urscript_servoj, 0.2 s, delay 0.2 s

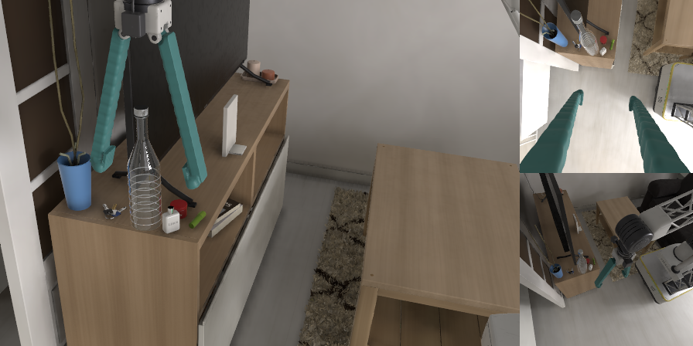R joints -93 32 70 1 77 93, -8 932 311, -1 1 -100, 0 -100 -1, 156. Torso joints 228. Camera -869 548 840, 85 17 -49, 23 -97 6
servoj([-1.6208, 0.5665, 1.2181, 0.0232, 1.3493, 1.6151])
rq_move(46)
set_torso([0.228])

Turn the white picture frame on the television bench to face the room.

servoj([-1.5187, 0.5328, 1.2873, 0.0136, 1.3224, 1.5140])
rq_move(124)
